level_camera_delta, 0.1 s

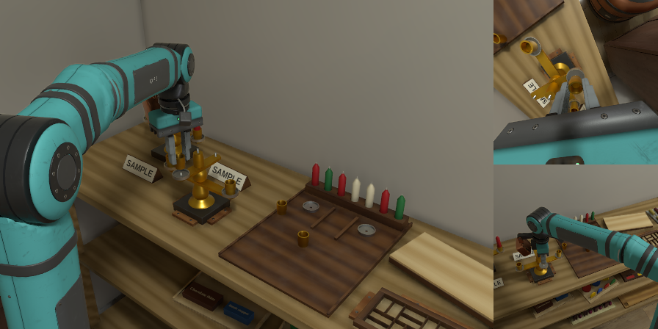R -165 602 1058, 0 100 0, -82 0 -57, 25. Camera 782, -1 51 86, 100 2 0

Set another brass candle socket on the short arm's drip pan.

R500514500500500500475
